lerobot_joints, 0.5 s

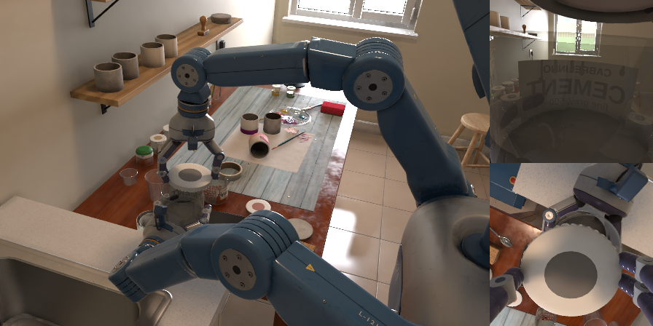R joints 149 -9 70 8 -75 -25, 615 -152 331, 5 2 -100, 88 47 5, 89, tips 0 -54 146, 12 51 147, -12 52 147. L joints 112 -19 64 107 -82 -45, 631 -167 229, 0 -100 0, -100 0 0, 66, tips 0 49 144, 12 -33 146, -12 -35 146. Torso joints 640. Camera 293 522 832, 24 -81 -53, -95 -32 5
{"right_j1.pos": 148.9, "right_j2.pos": -8.6, "right_j3.pos": 69.6, "right_j4.pos": 8.3, "right_j5.pos": -75.0, "right_j6.pos": -25.5, "right_grip.pos": 70, "right_thumb_x.pos": 0.0, "right_thumb_y.pos": -54.5, "right_thumb_z.pos": 145.9, "right_index_x.pos": 11.5, "right_index_y.pos": 51.1, "right_index_z.pos": 146.8, "right_middle_x.pos": -11.5, "right_middle_y.pos": 51.6, "right_middle_z.pos": 146.8, "left_j1.pos": 111.9, "left_j2.pos": -18.9, "left_j3.pos": 64.1, "left_j4.pos": 107.3, "left_j5.pos": -82.0, "left_j6.pos": -44.8, "left_grip.pos": 52, "left_thumb_x.pos": 0.0, "left_thumb_y.pos": 49.3, "left_thumb_z.pos": 144.3, "left_index_x.pos": 11.5, "left_index_y.pos": -33.4, "left_index_z.pos": 145.9, "left_middle_x.pos": -11.5, "left_middle_y.pos": -34.5, "left_middle_z.pos": 145.8, "t1.pos": 640.1}

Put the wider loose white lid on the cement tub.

{"right_j1.pos": 148.6, "right_j2.pos": -9.6, "right_j3.pos": 70.3, "right_j4.pos": 9.6, "right_j5.pos": -73.7, "right_j6.pos": -25.4, "right_grip.pos": 59, "right_thumb_x.pos": 0.0, "right_thumb_y.pos": -29.8, "right_thumb_z.pos": 144.5, "right_index_x.pos": 11.5, "right_index_y.pos": 31.8, "right_index_z.pos": 146.1, "right_middle_x.pos": -11.5, "right_middle_y.pos": 31.2, "right_middle_z.pos": 146.0, "left_j1.pos": 112.1, "left_j2.pos": -19.0, "left_j3.pos": 64.3, "left_j4.pos": 107.2, "left_j5.pos": -81.9, "left_j6.pos": -44.7, "left_grip.pos": 40, "left_thumb_x.pos": 0.0, "left_thumb_y.pos": 24.3, "left_thumb_z.pos": 142.7, "left_index_x.pos": 11.5, "left_index_y.pos": -12.7, "left_index_z.pos": 141.5, "left_middle_x.pos": -11.5, "left_middle_y.pos": -13.1, "left_middle_z.pos": 141.7, "t1.pos": 640.2}
